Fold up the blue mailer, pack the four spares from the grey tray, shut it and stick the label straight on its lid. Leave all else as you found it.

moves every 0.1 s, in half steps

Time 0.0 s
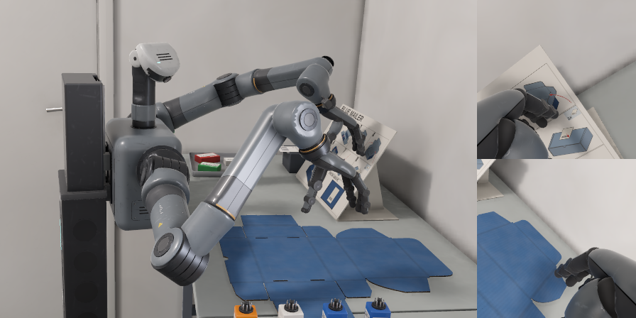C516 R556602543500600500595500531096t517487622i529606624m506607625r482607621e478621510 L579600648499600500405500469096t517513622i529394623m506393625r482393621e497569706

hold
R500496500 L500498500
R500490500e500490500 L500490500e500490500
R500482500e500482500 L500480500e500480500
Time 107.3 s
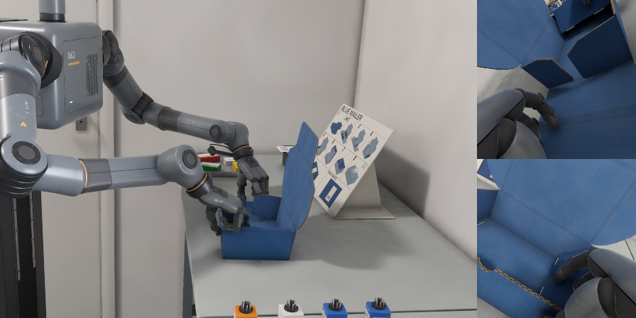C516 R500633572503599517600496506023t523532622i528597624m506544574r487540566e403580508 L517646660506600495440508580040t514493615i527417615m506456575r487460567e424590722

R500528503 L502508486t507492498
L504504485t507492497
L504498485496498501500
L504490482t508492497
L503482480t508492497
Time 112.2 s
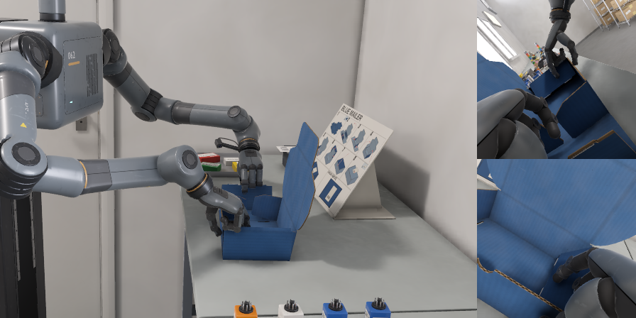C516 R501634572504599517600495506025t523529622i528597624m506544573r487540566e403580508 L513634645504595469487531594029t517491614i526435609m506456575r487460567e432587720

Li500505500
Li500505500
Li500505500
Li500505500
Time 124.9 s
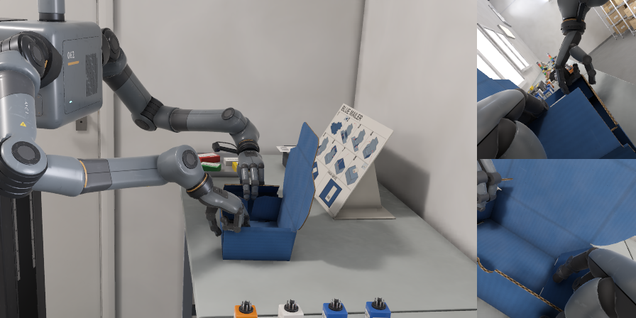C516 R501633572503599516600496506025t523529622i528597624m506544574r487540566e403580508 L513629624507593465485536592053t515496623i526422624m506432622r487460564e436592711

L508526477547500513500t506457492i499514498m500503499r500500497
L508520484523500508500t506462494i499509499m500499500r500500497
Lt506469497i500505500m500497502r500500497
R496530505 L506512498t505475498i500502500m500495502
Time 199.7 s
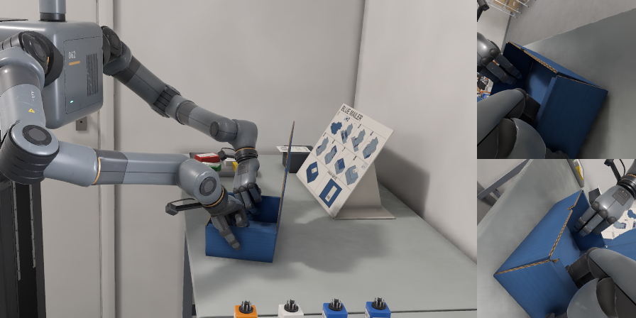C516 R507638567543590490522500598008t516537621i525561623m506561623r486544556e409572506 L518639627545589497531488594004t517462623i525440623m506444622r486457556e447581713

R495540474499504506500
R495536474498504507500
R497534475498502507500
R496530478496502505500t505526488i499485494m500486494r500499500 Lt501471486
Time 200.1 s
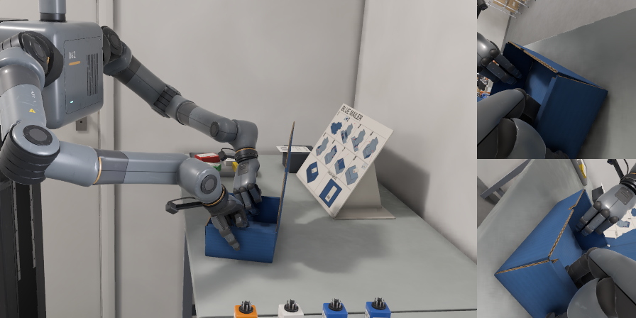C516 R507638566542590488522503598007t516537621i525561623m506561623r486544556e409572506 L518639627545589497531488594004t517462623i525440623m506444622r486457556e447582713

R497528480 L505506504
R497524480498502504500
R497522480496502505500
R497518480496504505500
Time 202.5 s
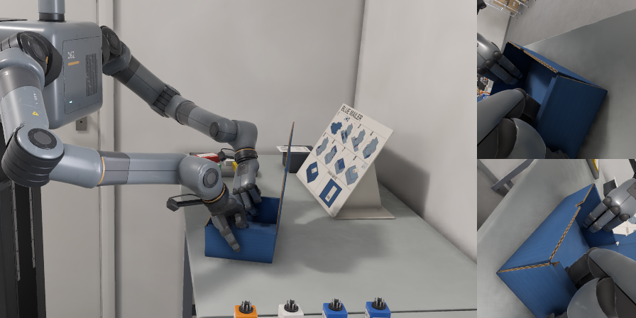C516 R507639566541589480523511597005t516535622i524556623m506557622r486543554e411573507 L518640627545589497531488594004t517461623i525440623m506443623r486457556e447582713

Rt502506499m500501501
R497542490t502505499i500501500
R497542490t502504500m500501501
Rt501503499i500502500m500501500 Lt501472487i498521491
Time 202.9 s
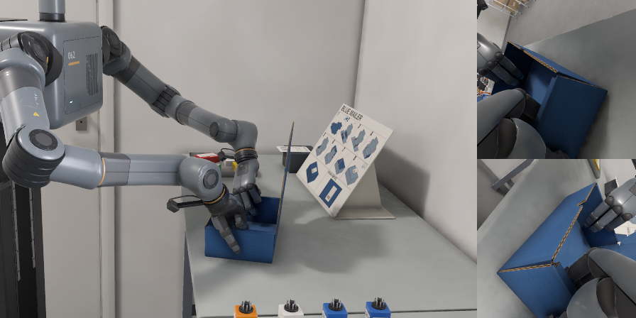C516 R507639566542589480523512597008t516533623i524557623m506558623r486542553e411574508 L518639627545589497531488594004t517461623i525440623m506443623r486457556e447582713

Rt501503499i500501501 L506504505
Ri500501501m500501500r500500504
Rr500500505
Rm500500501
Rr500500506
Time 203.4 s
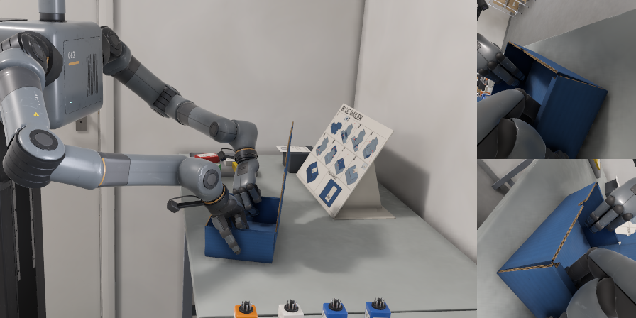C516 R508640566542589479523512597010t516533623i525559624m506559623r486542553e411574508 L518639627545589497531488594004t517461623i525440624m506443623r486457556e447582713

hold
hold
R506504498500500500500i500499500r500500506 L506504498
hold
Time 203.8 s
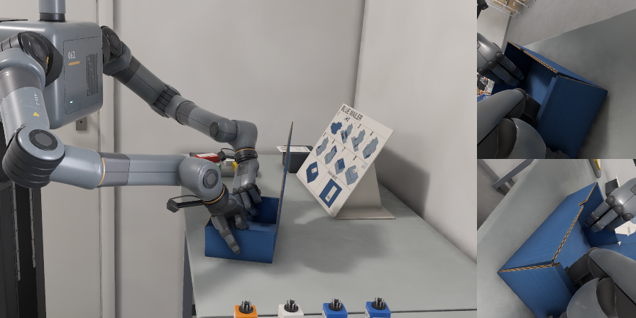C516 R507639566542588479523513597009t516533623i525559624m506559624r486542555e411574508 L518640627545589497531488594004t517462623i525440624m506443623r486457556e447582713

hold
hold
hold
R495524494503500508500
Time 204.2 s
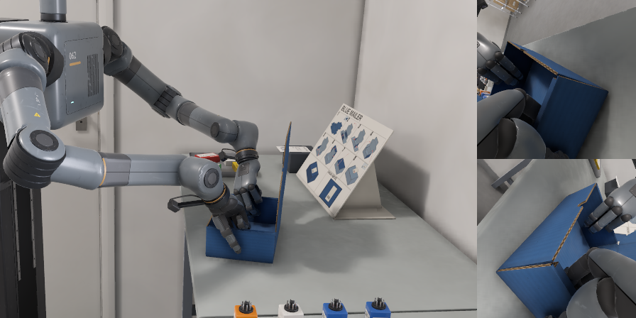C516 R508639566542588479523512597009t517533623i525558624m506559624r487542557e411574508 L518640626545589497531488594004t517462623i525440623m506444622r486457556e447582713

R490538490504502512500
R489538488
Rr500499504
R490538487
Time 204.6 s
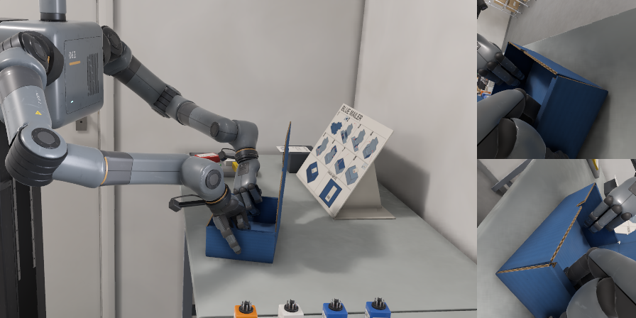C516 R508639566540589480523512597010t516532623i525558624m506559624r486542555e412573508 L518639626545589497531488594004t517462623i525440624m506444622r486457556e447582713

hold
hold
R503502498500500500500t501504500 L503502498500500500500
hold
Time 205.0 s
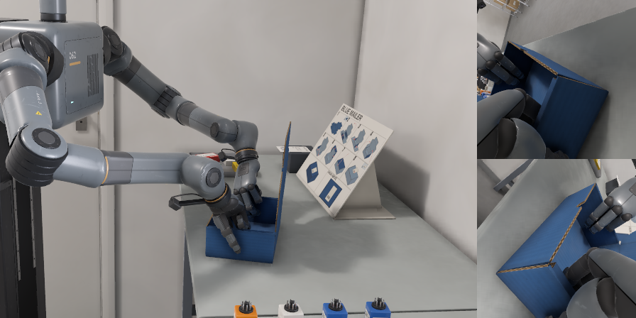C516 R508639566540589479522513597009t517533623i525558624m506559624r487542557e412573508 L518640626545589497531488594004t517462623i525441623m506444622r486457556e447582713

hold
Rt500505499i500499500m500499500
hold
R502508499m500499500
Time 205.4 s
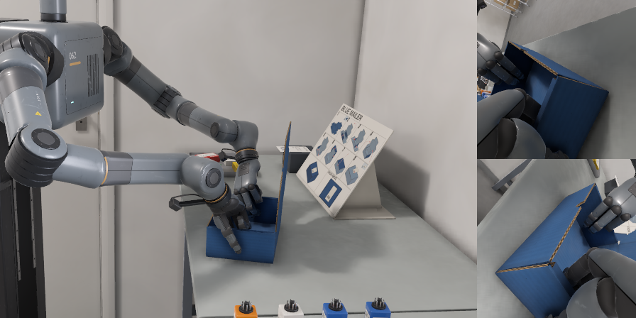C516 R508639566540589479523512597008t517533623i524558624m506558624r487542558e412573508 L519640626545589497531488594004t517462623i525441623m506444622r486457556e447582713

R498520497502500503500
R491536492502500506500 L500502500
R490540490
R490538490500502507500
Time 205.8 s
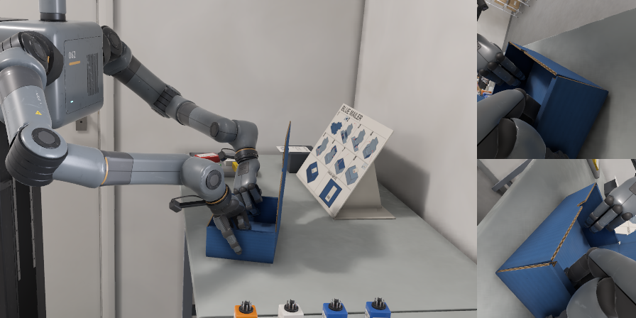C516 R508640566540589480522511597008t517533623i524557624m506558624r486543556e412573508 L518639626545589496531488594004t517462623i525441624m506444622r486457556e447582713

R490538490
R489538488 L503504498
Li498521490
hold
hold
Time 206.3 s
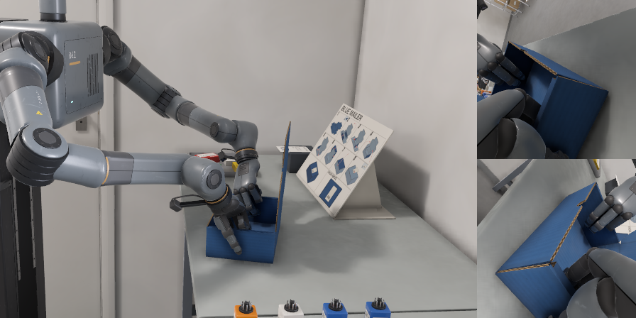C516 R508640566540589480522512597009t516532624i524557624m506557624r486542555e413573508 L518639626545589497531488594004t517462623i525441623m506444622r486457556e447582713

R503504498500500500500 L503502498
hold
L503500498500500500500
R500506497
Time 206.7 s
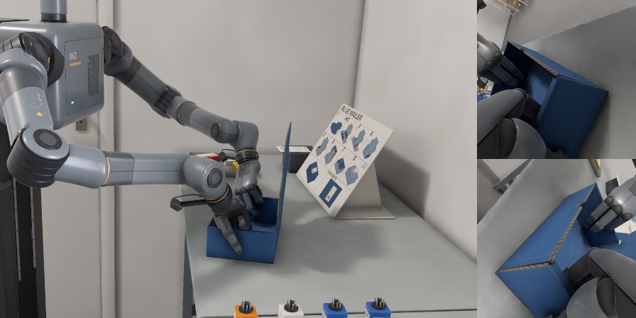C516 R509639566540589479522513597008t517533624i524557624m506558624r487542557e412573508 L519640626545589497531488594004t517462623i525441623m506444622r486457556e447582713

hold
R499508498
R495520496502500503500
R487536492504502505500
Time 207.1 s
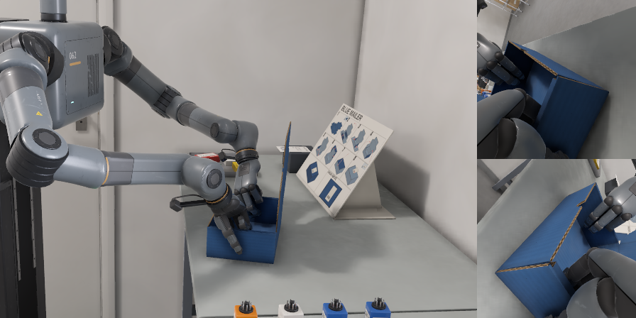C516 R509639566540589480522512597008t517533624i524557624m506558624r486542557e412573508 L519639626545589497530488595004t517462623i525441623m506444622r486457556e447582713

R486538491502502506500 L500502500
hold
hold
R487536490 L503504498
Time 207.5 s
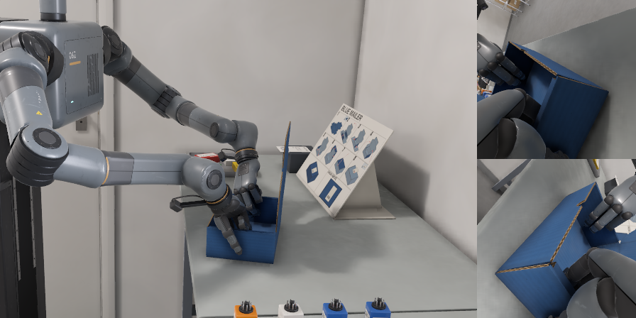C516 R509640566540589480522512597009t516532624i524557624m506558624r486543556e413573508 L518639626545589497530488595004t517462623i525441623m506444622r486457556e447582713

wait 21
R487536490
hold
hold
hold
hold
hold
hold
hold
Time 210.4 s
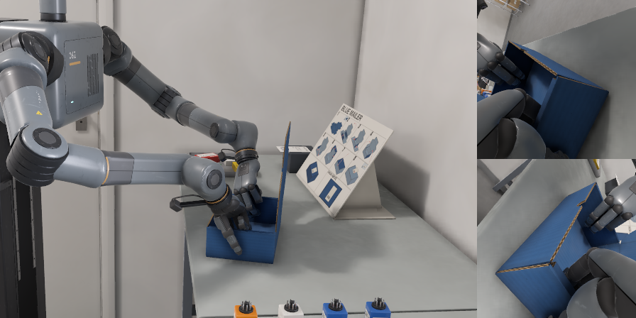C516 R508640566540590480522512597009t516532624i524557624m506558624r486543556e413573508 L518639626545589497530488595004t517462623i525441623m506444622r486457556e447582713

L502502499
hold
hold
hold
hold
Lt502472487i498521489
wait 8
R491528492t501505499 L502500499t500483493i499513494m500505498
R492520493502500503500t501500499i500505500m500505500r500499505 L502500499500500500500t500497499i500502499m500501500
R495512494503500500500t500493500i501512501m500511501r500498508 L500498500t500501500i500499500m500499500
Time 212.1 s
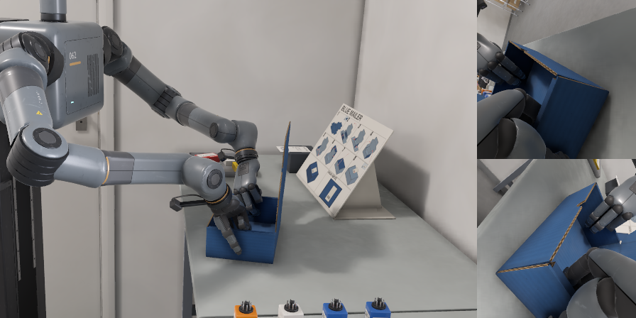C516 R508639566539590480522512597010t516532623i525558624m506559624r486543556e412573508 L518639626546589497530488595005t517463623i525440623m506443623r486457556e447582713

R496508495t500490500i501514501m500513501r500498509 Lt500501500i500499500m500499500
R499510496t500490500r500498509 L500500500498500501500t500502500i500499500m500498500
R500512497t500495500r500499508 L500500500t500502500i500498500m500498500
Rm500502500r500500508 Lt500510499i501492500m500492500r500501503
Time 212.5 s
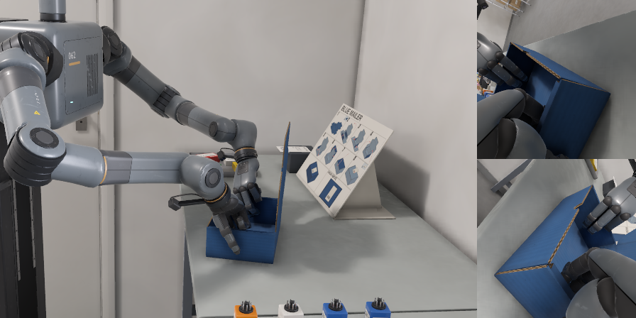C516 R508638566540589481522511597033t517522623i526572625m506571625r487540561e412573507 L518639626545589496530489595010t517466623i525437624m506441623r486458556e446582714

Rr500501508 L502502499500500500500t500513500i501485501m500488501r500501505
Rr500502508 Li501489501r500501505
R501516494500500503500r500502509 Li500496501r500501506
Rr500501508 Li500502500r500501505
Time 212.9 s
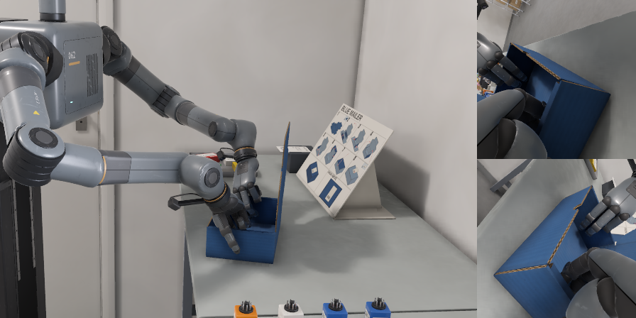C516 R508638566541589481522511597034t516521623i526572625m506572625r487540564e411573507 L518638626546589496530489595035t517478623i526425625m506429624r487459564e446582714

R502518496r500501508 Li500503500
Rr500501508 Lm500499500r500500502
Rr500501509 L503504498
Lr500500502
hold
Rr500502508
hold
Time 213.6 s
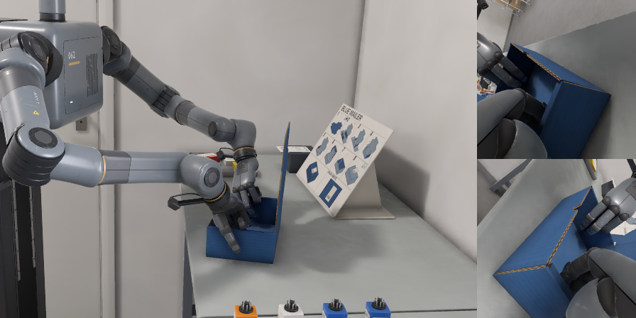C516 R508638566541589481522510597034t516521623i526572625m506572625r487539566e411573507 L518638626546589496530489595035t517479623i526428625m506428624r487460567e446582714

R501506494502500506500r500503508 L503490498498494504500
R498478494508500507500 L500462497494488509500
R501444492515502514500 L500436497489478518500
R507410490526506525500r500500498 L499422498484468529500r500500499
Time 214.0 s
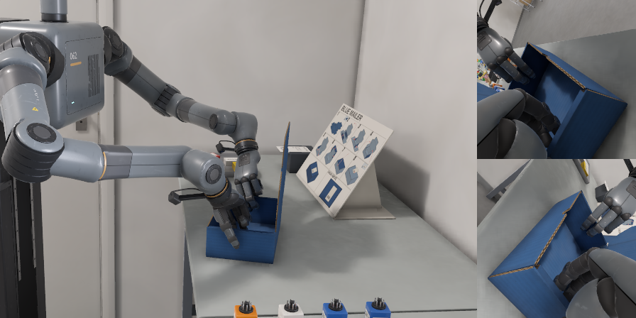C516 R508632565537592486523506597034t516522623i526572625m506572625r487542573e411569505 L518631625539592496521495598035t517479623i526428625m506428624r487460567e446581715

R495406474535506527500r500499495 L497422520483468530500
R473426440533508518500r500499495 L496432552483474527500
R459450414529512509500r500499496 L493448578484482522500
R453462406524512502500 L491458589486488515500
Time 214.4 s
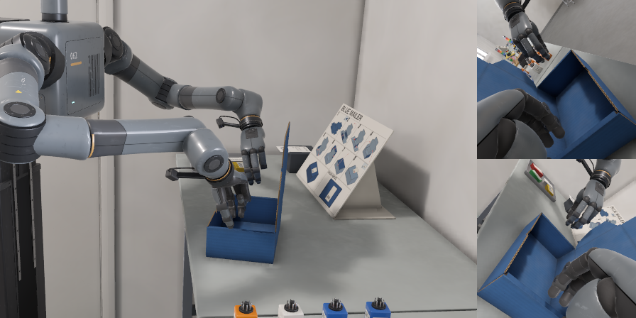C516 R503616555524597507529485594034t516522623i526572625m506572625r487541568e404559498 L516616635521597490501510600035t517479623i526428625m506428624r487460567e443576723

R455470416518510501500 L491468582488492511500
R467478435514508502500 L493476565492494509500
R482488459511504502500 L499486543495498506500
L501496519
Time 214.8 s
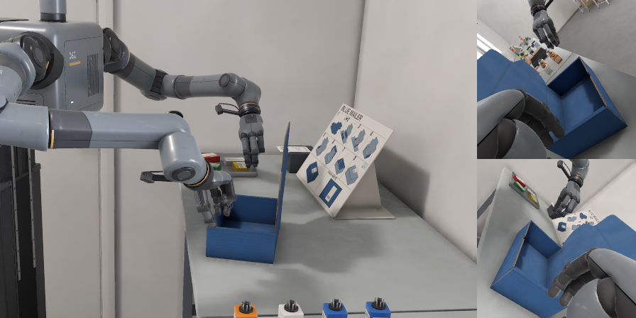C516 R495611542525595516535475591034t516522623i526572625m506572625r487540567e392554494 L514610649515598485495516599035t517479623i526428625m506428624r487460567e436571730

R499502496 L502502503500500500500
hold
hold
R500500503 L498500501
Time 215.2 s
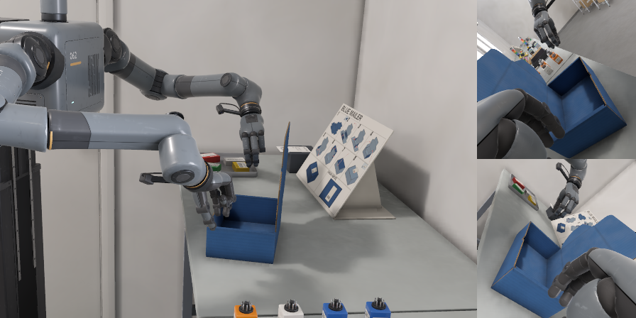C516 R495611541525595518534474590034t516522623i526572625m506572625r487540567e392554494 L515610650515598484495517598035t517479623i526428625m506428624r487460567e436571730

R501500502 L498500501
L497500502
L497498502
L497498502
